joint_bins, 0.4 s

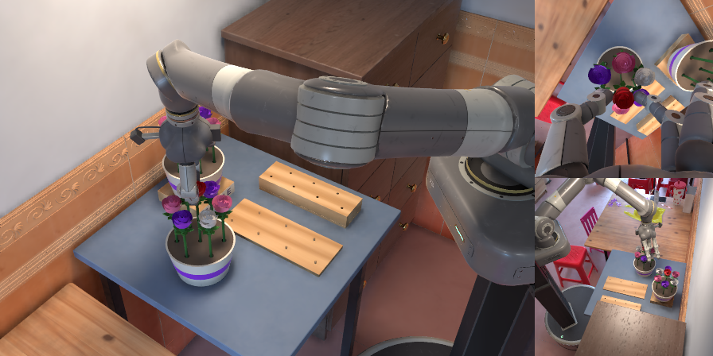R joints -28 69 -75 99 43 83 9, 586 -213 1027, -3 -7 -100, -12 -99 7, 35, tips 0 -31 176, 30 119 162, 0 27 178, -30 121 160. Torso joints 891. Base. Camera 574 713 1827, -11 -75 -65, -99 15 0

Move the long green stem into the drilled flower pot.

128 128 128 128 128 128 128 65 128 125 128 128 125 131 128 131 128 128 128 128 128 128 128 128
